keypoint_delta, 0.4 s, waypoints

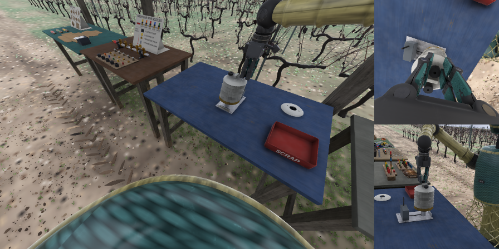R 303 315 604, 0 100 1, -63 1 -78, 25. Base. Camera 557, 0 76 65, 100 0 0

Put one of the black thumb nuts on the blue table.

R550500518495501494504501505 B500500500
